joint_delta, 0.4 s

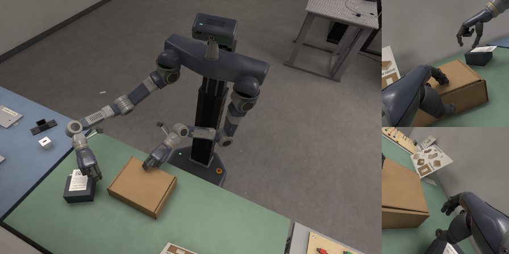R joints 35 63 -33 42 87 -78 -74, 664 -265 140, 25 34 -91, 47 78 42, 40, tips 15 18 125, 24 72 125, 6 72 125, -10 40 66, -22 39 59. L joints -49 13 1 101 -32 -57 55, 474 -109 87, 39 -37 -84, -91 -3 -41, 52, tips 15 -14 125, 24 -79 126, 7 -83 124, -10 -40 66, -21 -39 59. Torso joints 594. Base. Camera 1011 306 1174, -61 -23 -76, -43 90 7

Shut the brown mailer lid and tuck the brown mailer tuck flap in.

R631372583606572559472480t501512498i500493500m500493498r500500499l501500499 L504508503491521487489485t500499500i500499500m498511501r500500500l499500499 T499 B500500500
